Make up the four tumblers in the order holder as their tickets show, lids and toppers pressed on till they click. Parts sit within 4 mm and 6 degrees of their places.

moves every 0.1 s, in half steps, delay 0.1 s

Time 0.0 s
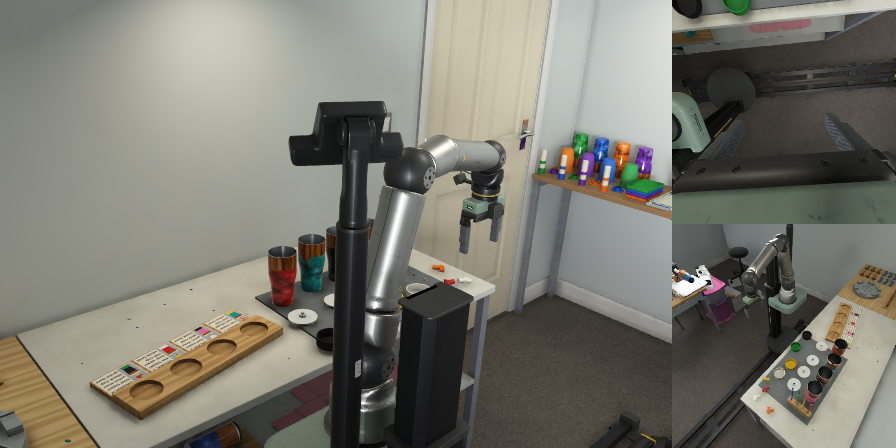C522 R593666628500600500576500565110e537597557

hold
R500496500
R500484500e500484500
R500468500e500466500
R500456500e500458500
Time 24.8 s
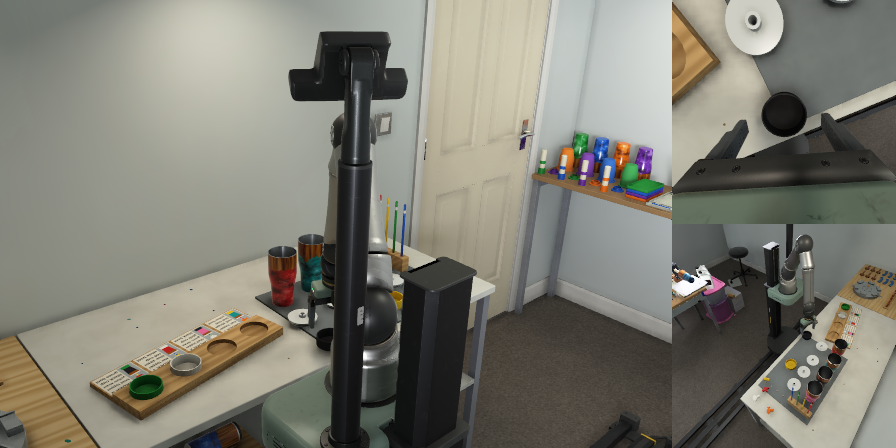C522 R501729635495599513593500535099e511588593

R500540500
R500540498
R500534500
R500528500
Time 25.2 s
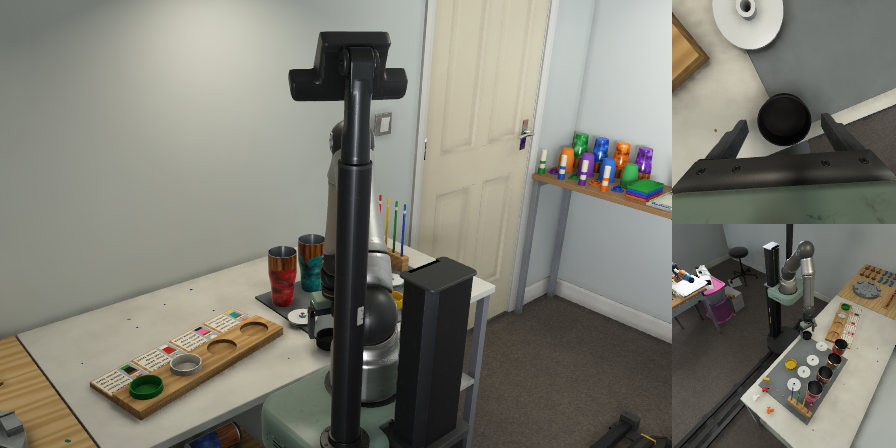C522 R501737635495599513593500535099e510592598

R500516498
R500504500
hold
R500500500500500500470
hold
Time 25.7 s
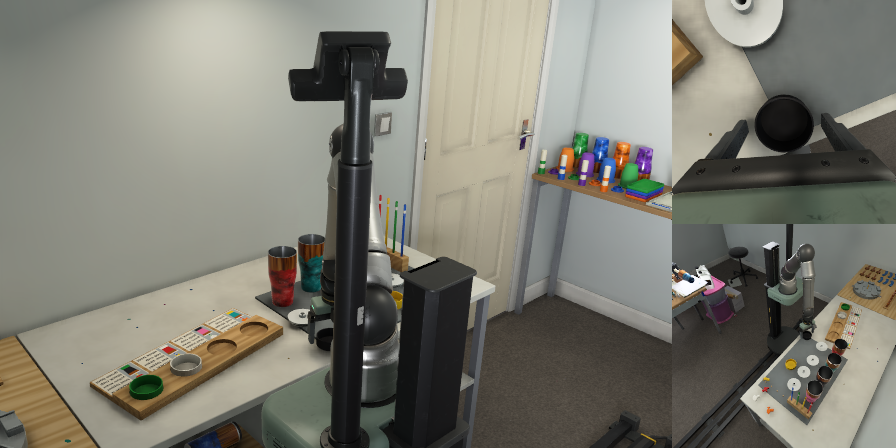C522 R501740635495599513593500535099e510595601

hold
hold
hold
hold
R498474498
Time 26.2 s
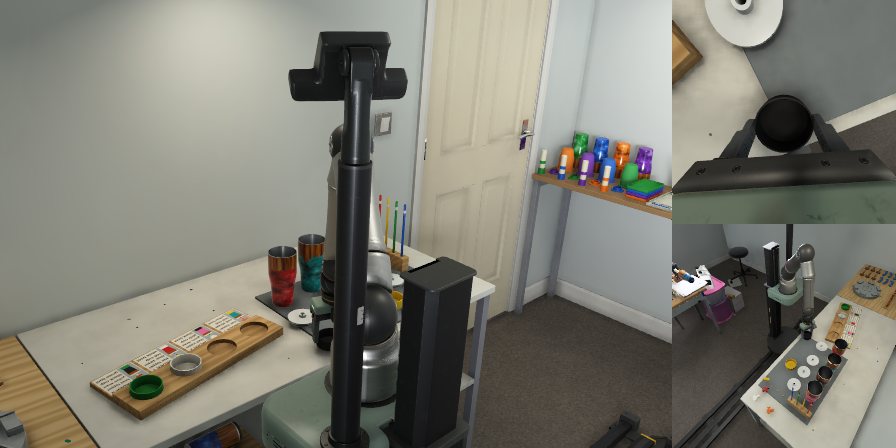C522 R501740635495599513594500535075e510595601

R487450498
R458444492500498500500
R426454486500494500500
R407472482500492500500
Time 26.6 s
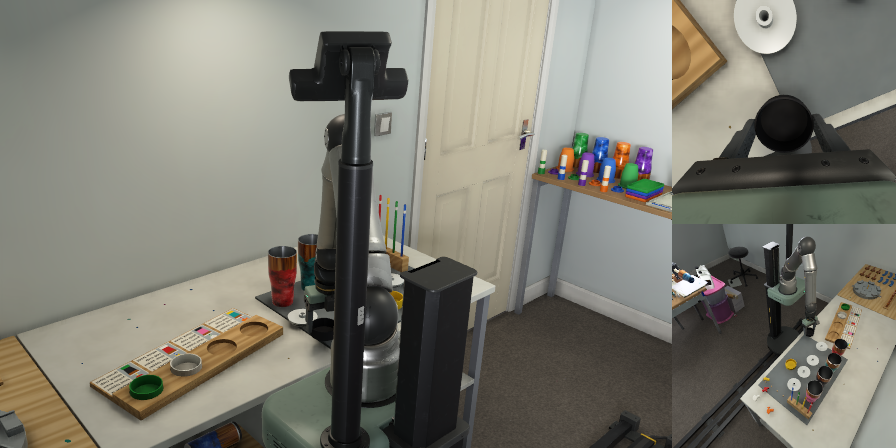C522 R492729633495599513593500537075e504587591

R400488481500494500500
R398496482500494500500
R398496480500492500500
R398496480500492500500
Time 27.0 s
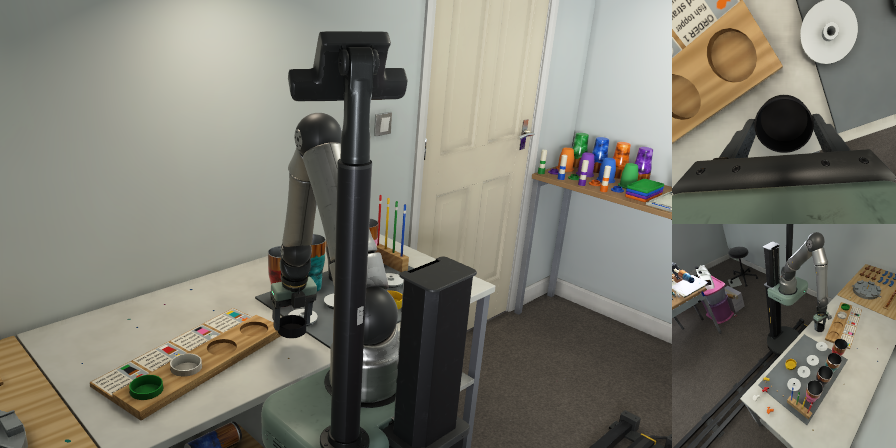C522 R470727629494599513591500542075e489587585

R400496481500492500500
R398494482500492502500
R398494482500494502500e440514467
R400498481500492500500
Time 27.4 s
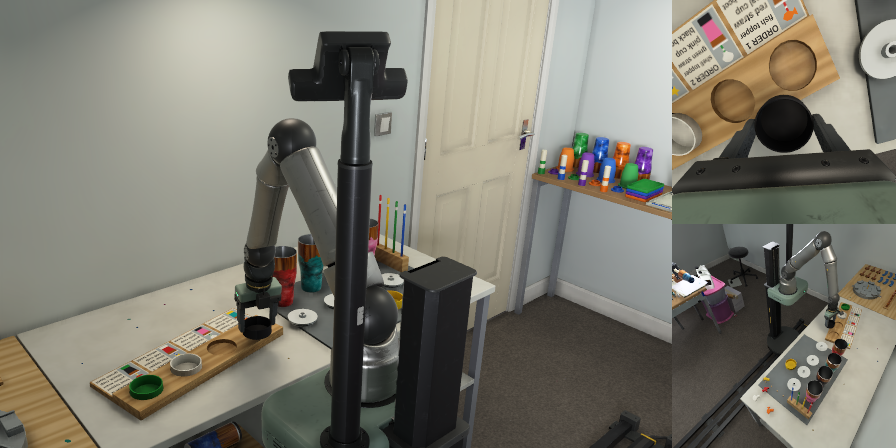C522 R450726625493599513588500547075e479589580

R404502481500492500500
R428508486
R453514491500498500500
R477512497
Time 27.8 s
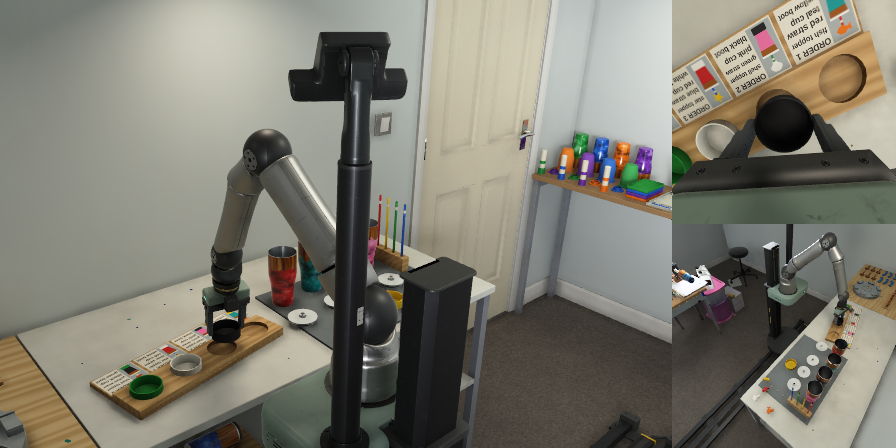C522 R432727622493599512586500550075e467593574

hold
hold
hold
R500518500
